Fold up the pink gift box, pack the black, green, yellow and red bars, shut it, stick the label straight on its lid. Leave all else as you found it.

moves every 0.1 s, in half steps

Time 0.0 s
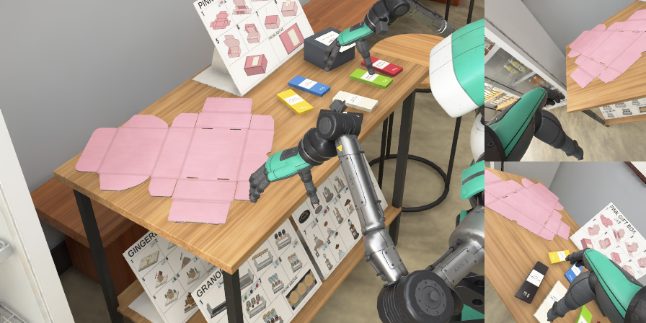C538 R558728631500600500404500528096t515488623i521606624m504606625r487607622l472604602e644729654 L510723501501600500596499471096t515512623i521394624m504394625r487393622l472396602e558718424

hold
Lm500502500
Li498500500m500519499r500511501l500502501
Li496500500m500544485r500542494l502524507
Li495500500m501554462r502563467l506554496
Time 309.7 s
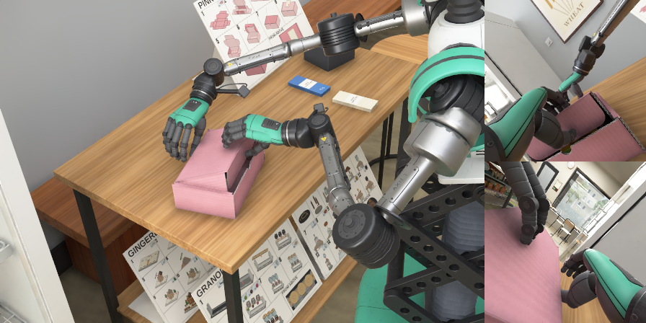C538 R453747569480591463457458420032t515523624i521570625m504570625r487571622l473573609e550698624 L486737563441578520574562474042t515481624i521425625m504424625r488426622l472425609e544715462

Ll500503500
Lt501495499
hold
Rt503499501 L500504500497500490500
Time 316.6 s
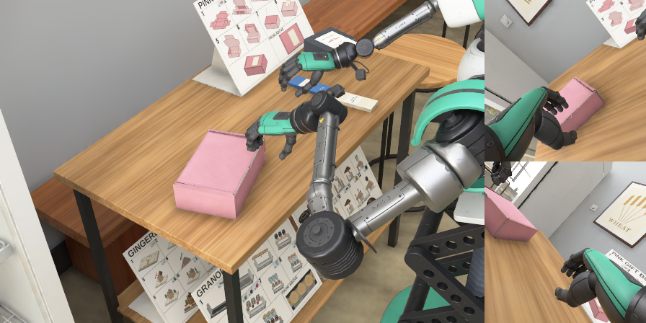C538 R522744634443582504418443491031t515524625i521570625m504570625r487571622l473573609e641677644 L504733553479597512583524449048t515485624i521422626m504421625r488421621l472420609e526709451

R563500572500536510500
R563498570501534507500
R562494568501534507500
R562488565501534507500
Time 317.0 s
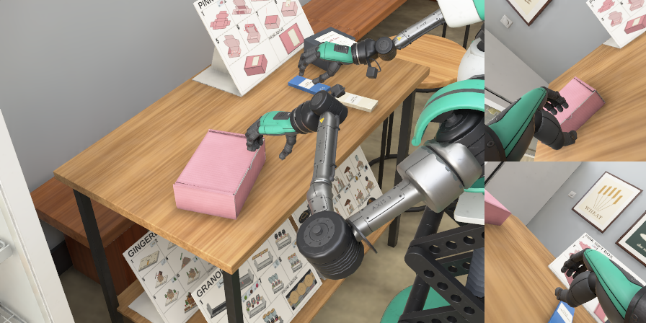C538 R535743650441578519422438512031t515524625i521570625m504570625r487571622l473573609e654678642 L504733553479597512583524449048t515485624i521422626m504421625r488421621l472420609e526709451

R562484565502534509500
R563480562500536510500
R563476562499536508500
R564472561499534508500e551500474
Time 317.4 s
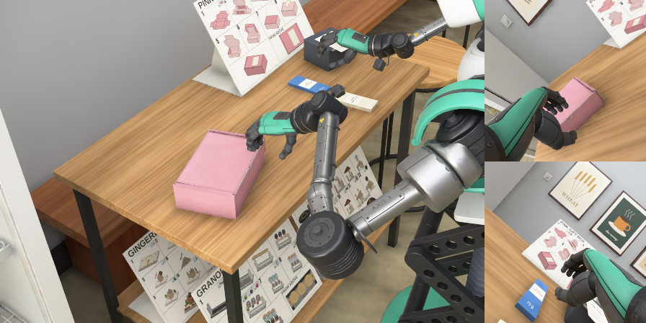C538 R549738664443574535432434531031t515524625i521570625m504570625r487571622l473573609e666677638 L504733553479597512583524449048t515485624i521422626m504421625r488421621l472420609e526709451

R566468560501534507500e552502472
R566464560501534507500e549504471
R567460559502534509500t500499500e546502471
R569460557500534510500e542504469
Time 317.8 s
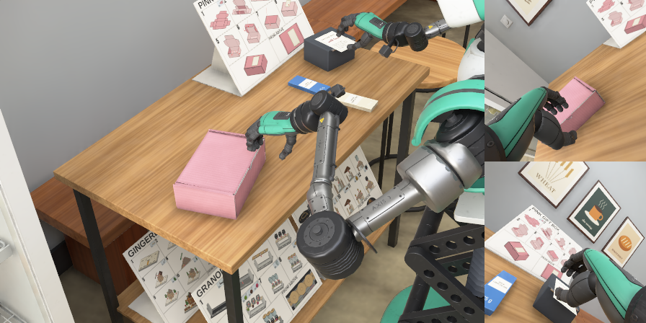C538 R564730677449571549447429547032t515523625i521570625m504570625r487571622l473573609e677678632 L504733553479597512583524449048t515485624i521422626m504421625r488421621l472420609e526709451

R565458556499534508500
R546470538501524504500
hold
R501498502
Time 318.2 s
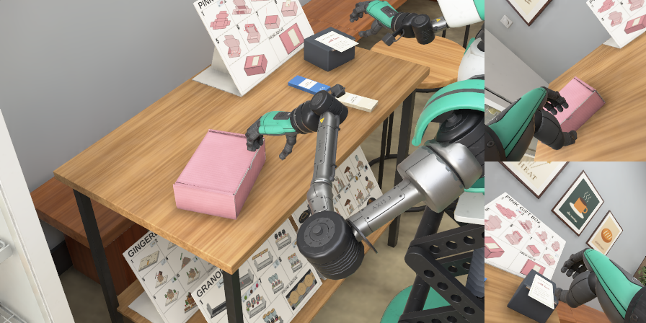C538 R571725684454569556456428553032t515523625i521570625m504570625r487571622l473573609e682678628 L504733553479597512583524449048t515485624i521422626m504421625r488421621l472420609e526709451

hold
hold
hold
R500532503510500510500
R499564506522500518500e449498538
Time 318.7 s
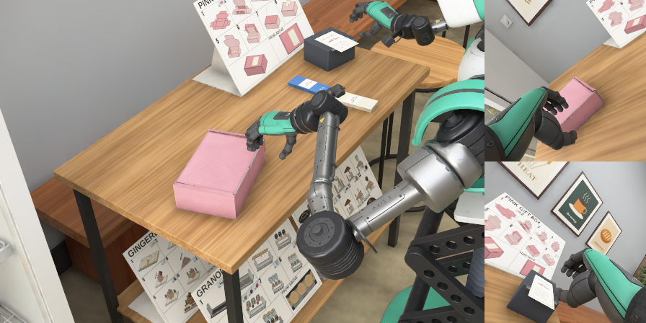C538 R571727684453567558458425551032t515523625i521570625m504570625r487571622l473573609e681678629 L504733553479597512583524449048t515485624i521422626m504421625r488421621l472420609e526709451

R495576504526498523500e420496554
R491570505525496521500t500502500r500499500l500499500e406504552
R486548511517496515500t500501500i500499500m500499500e420512538
R481524518509498508500t500502500i500498500r500499500e447510520
